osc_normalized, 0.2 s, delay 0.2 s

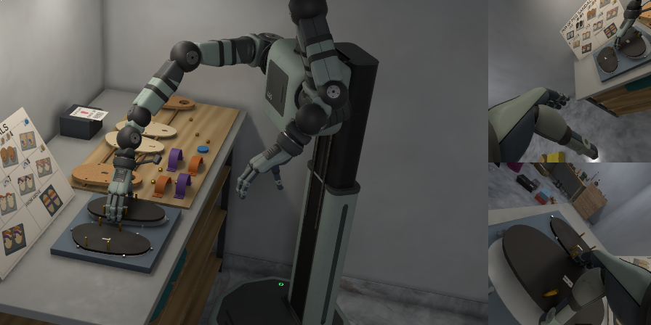R 580 63 41, -4 3 -100, 50 86 0, 81, tips 13 -17 99, 18 91 103, 3 92 103, -10 94 100. L 328 418 295, -1 -1 -100, -100 -1 1, 81, tips 13 10 103, 18 -89 104, 3 -90 105, -11 -90 102. Base. Camera 844 1582 1051, -33 -81 -48, -94 33 9

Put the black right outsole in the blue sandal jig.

[-0.001, -0.002, 0.001, 0.000, 0.000, 0.000, -1.00, 0.000, 0.000, 0.000, 0.000, 0.000, 0.000, 0.000, 0.000, 0.000, 0.000, -0.008, 0.004, -0.001, -0.003, 0.001, 0.000, 0.000, 0.000, -1.00, 0.000, 0.000, 0.000, 0.000, 0.000, 0.000, 0.000, 0.000, 0.000, 0.000, 0.000, 0.000, 0.000, 0.000, 0.000]
